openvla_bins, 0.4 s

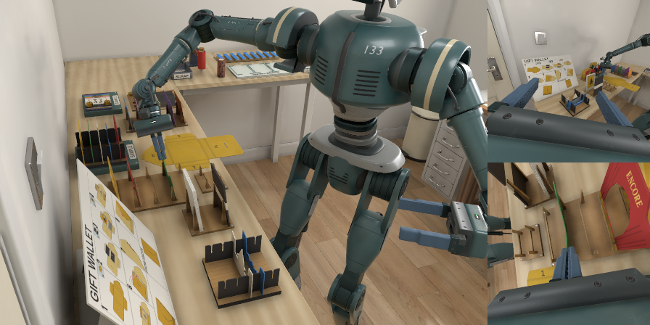R -253 -20 1322, 25 96 8, -94 26 -23, 2. L 283 97 741, -95 -15 28, 32 -31 89, 110. Base. Camera 773, 5 -85 -53

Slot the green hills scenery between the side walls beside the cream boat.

127 119 122 128 128 128 0 128 128 128 128 128 128 255 128 128 128
